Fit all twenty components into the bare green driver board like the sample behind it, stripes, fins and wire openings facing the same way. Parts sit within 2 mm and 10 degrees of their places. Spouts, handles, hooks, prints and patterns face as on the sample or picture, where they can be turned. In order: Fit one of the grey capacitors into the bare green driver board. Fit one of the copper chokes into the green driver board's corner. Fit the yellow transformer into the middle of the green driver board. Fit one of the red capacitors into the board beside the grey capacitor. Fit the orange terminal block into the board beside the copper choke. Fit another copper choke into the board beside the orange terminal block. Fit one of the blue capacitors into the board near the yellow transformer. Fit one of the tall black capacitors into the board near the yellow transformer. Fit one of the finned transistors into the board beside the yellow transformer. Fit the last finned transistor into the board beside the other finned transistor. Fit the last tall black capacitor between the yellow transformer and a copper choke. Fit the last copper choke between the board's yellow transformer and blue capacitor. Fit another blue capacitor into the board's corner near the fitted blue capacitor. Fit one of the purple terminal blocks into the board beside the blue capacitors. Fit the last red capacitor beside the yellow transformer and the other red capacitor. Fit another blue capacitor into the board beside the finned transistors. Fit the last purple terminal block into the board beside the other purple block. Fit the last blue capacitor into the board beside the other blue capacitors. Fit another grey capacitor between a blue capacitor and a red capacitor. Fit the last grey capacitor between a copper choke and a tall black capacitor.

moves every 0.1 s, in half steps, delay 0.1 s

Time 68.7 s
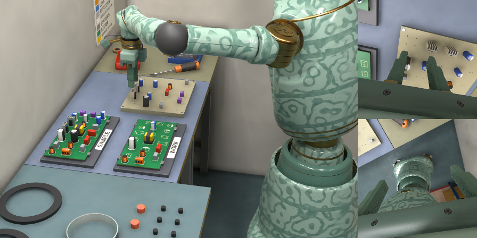C531 R539675748501600500538500592110e581636805 L460732683500600500518501598034e492664618

L499540528
L499534512
L500522504
L500510500
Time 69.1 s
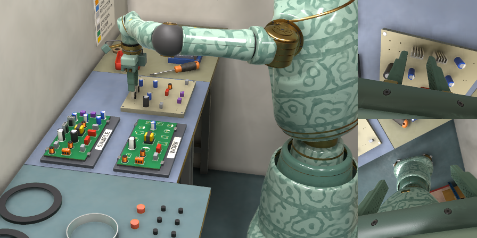C531 R539675748501600500538500592110e581636805 L460739687500600500518500598034e490668622

hold
hold
L500514498
L500526498
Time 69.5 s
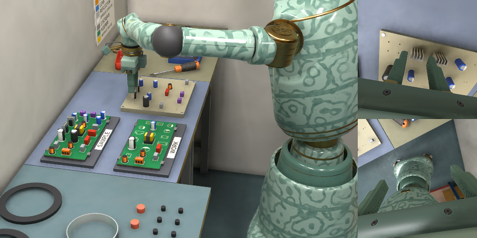C531 R539675748501600500538500592110e581636805 L459740687499600500518500598034e490669622

L500528498500502500500
L502520500
L502510500
hold
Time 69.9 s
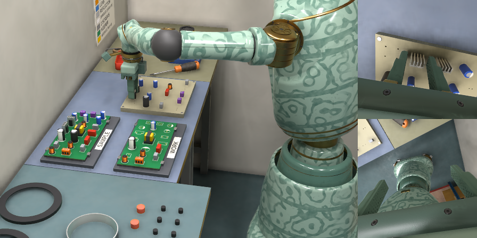C531 R539675748501600500538500592110e581636805 L459745687500600500519500598034e490672623

hold
hold
L500498500500500500466
hold
hold
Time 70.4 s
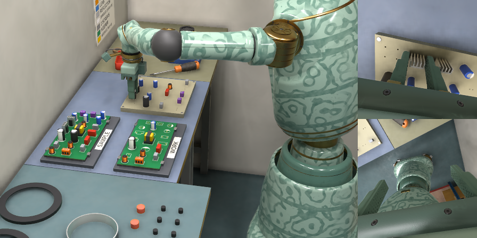C531 R539675748501600500538500592110e581636805 L459745687500600500519500598022e490672623

hold
L502492498
L502476498
L501460486
L504448462
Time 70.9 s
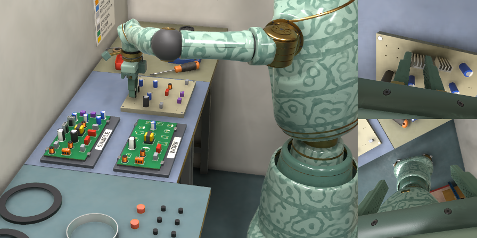C531 R539675748501600500538500592110e581636805 L459742686499600500519500598022e491669621

L506452434
L509466410
L508482398
L508492394
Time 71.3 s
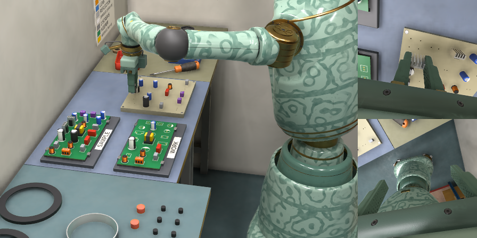C531 R539675748501600500538500592110e581636805 L461733671499600501519500598022e496666605

L508496392
L508498392
L508500394
L508502394
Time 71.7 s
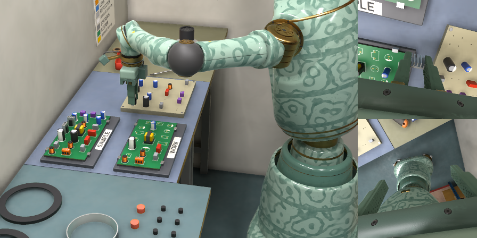C531 R539675748501600500538500592110e581636805 L462733648499600500519500598022e506669587

L508504398
L507508406
L508514422
L506518440
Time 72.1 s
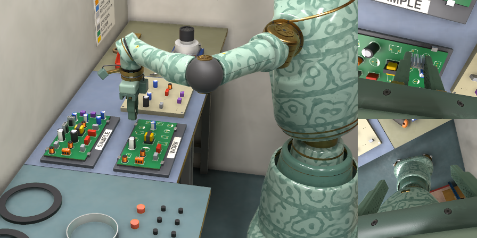C531 R539675748501600500538500592110e581636805 L464734627499600500519500598022e517674575

L504520460
L502520478
L501514490
hold
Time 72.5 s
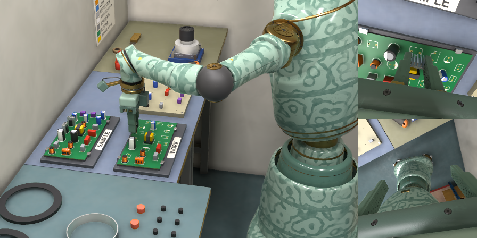C531 R539675748501600500538500592110e581636805 L464739620500600500519500598022e520675573

hold
L502498500
hold
L500506500
L500516500
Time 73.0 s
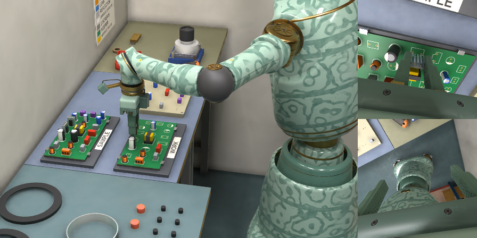C531 R539675748501600500538500592110e581636805 L464739619500600500519500598022e520675573

L500522500
L502520500
L500514500
L500510500
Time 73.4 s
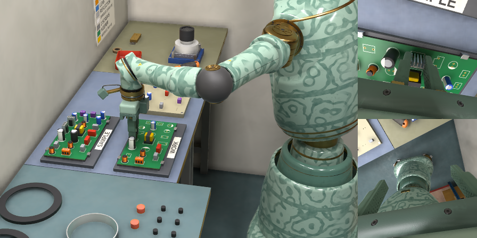C531 R539675748501600500538500592110e581636805 L464744620500600500519500598022e520676573

L502508500
hold
hold
hold
L500502500500500500512
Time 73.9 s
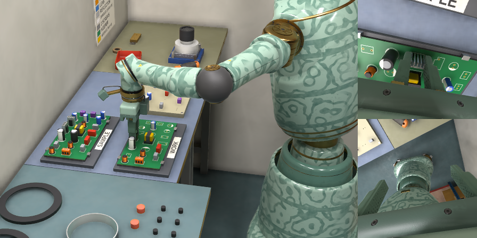C531 R539675748501600500538500592110e581636805 L464744620500600500519500598022e520676573

L500500500
L500498500
L502492500
L502478498
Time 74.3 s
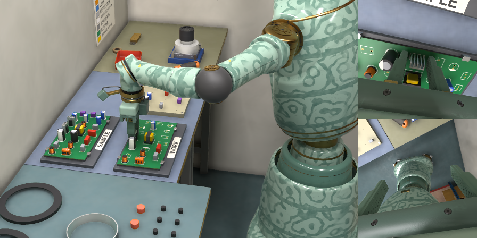C531 R539675748501600500538500592110e581636805 L464744620500600500519500598034e520676573

L500462502
L501440514e496482502
L499426532e487472511
L500444564
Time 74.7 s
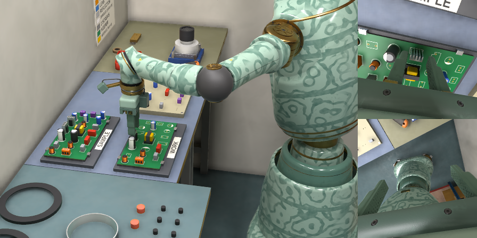C531 R539675748501600500538500592110e581636805 L464734622499600500519500598034e519673574

L499472594
L497492610
L497498614500498500500
L497498614
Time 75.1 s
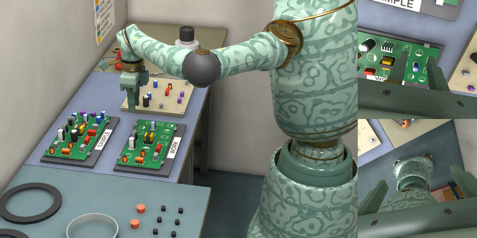C531 R539675748501600500538500592110e581636805 L463729642500600499519501598034e507667587

L497498614
L497500614
L497500614
L497502612
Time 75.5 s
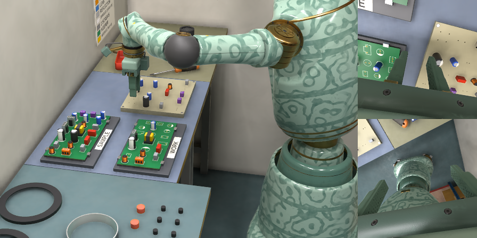C531 R539675748501600500538500592110e581636805 L463729666500600499518501598034e496664606

L497504612
L498514602502498500500
L497524588
L498532566
